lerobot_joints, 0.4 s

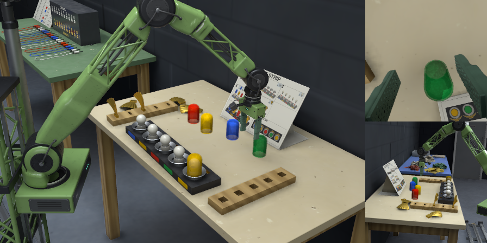R joints -10 35 97 0 48 159, 854 133 123, -1 -1 -100, -51 86 0, 75. Torso joints 547. Base. Camera 580 -1455 959, 0 90 -44, 100 0 0
{"j1.pos": -9.6, "j2.pos": 35.4, "j3.pos": 97.3, "j4.pos": -0.4, "j5.pos": 47.9, "j6.pos": 159.4, "grip.pos": 72, "t1.pos": 546.6, "forward.pos": 0.0, "left.pos": 0.0, "turn_left.pos": 0.0}

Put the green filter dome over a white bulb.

{"j1.pos": -11.5, "j2.pos": 40.0, "j3.pos": 89.6, "j4.pos": 0.0, "j5.pos": 50.3, "j6.pos": 157.9, "grip.pos": 72, "t1.pos": 546.7, "forward.pos": 0.0, "left.pos": 0.1, "turn_left.pos": 0.0}
